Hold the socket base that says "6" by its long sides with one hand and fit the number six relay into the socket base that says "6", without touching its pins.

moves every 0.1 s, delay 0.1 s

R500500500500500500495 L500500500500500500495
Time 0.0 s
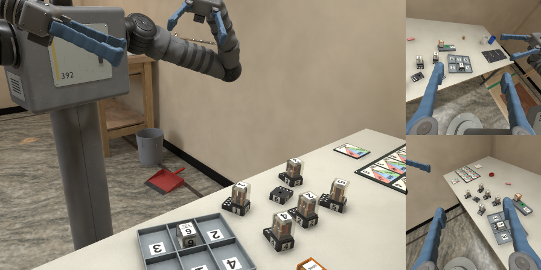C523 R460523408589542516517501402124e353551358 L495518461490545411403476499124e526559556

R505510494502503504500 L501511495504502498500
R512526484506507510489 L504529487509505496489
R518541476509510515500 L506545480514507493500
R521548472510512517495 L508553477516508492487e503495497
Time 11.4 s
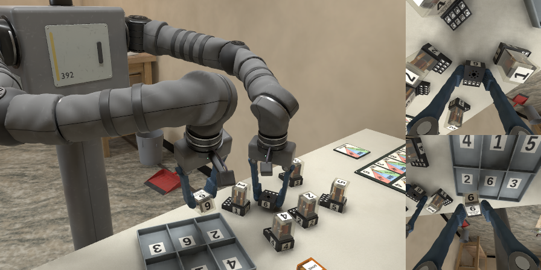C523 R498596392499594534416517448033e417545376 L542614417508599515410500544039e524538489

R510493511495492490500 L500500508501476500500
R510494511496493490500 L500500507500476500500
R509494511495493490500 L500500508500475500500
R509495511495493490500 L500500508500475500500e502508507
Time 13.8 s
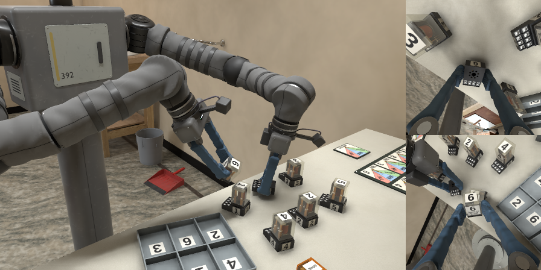C523 R513589413553584514478530407033e405559373 L542614432483599504474500403039e529552509

R504499510495492490500 L501500507501476500500
R504499510495493490500 L501500507500476500500e502505515
R504499510495493490500 L501500507500476500500e502505517
R505499510495493490500 L500500507500475500500e501506518
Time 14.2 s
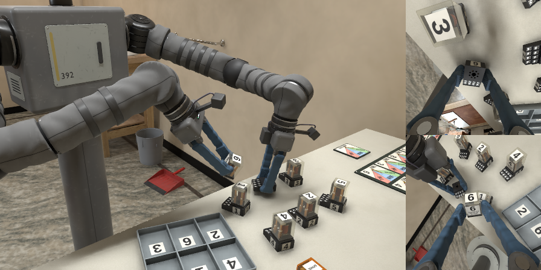C523 R515589417561578514490526404033e403563373 L542615435483599500503500400039e529554514

R505499510495492490500 L500501506500477501500
R506499511495492490500 L500506505500483501500
R507499512495492490500 L501511503500491500515
R510499512495492490500 L500511501
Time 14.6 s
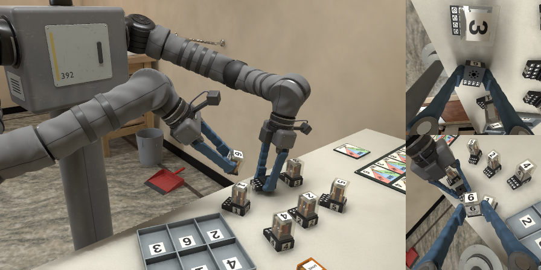C523 R517589420569571516501521402033e401566374 L542615437483598495528500404039e529557519

R513500513496492490500
R516501514495492490500
R518501514495493490500 L500500500499500501500
R521502515495493490500 L502497501498500506500
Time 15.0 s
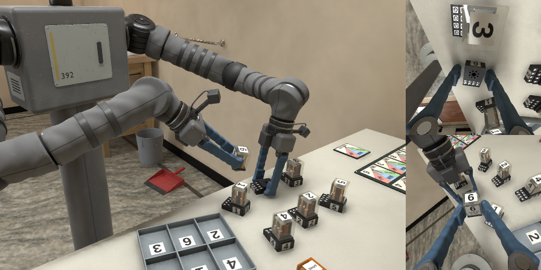C523 R521589425575564519513514402033e401570376 L542618437484599495529500404054e529558519

R522501516496493490500 L505494502496500511500
R517501511497495493500 L505494502496500511500
hold
R502500501 L500499500
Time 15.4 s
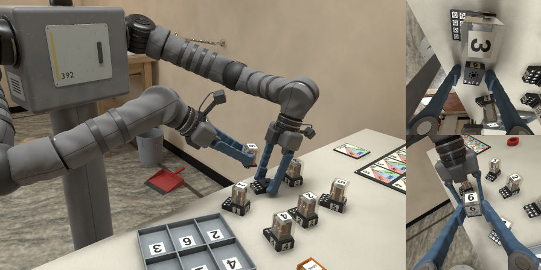C523 R528589429579557522521508403033e403573380 L544616437473596492529500404054e529558520

R500500500500500499500
hold
hold
R509501506498497497500 L503499501499500506500
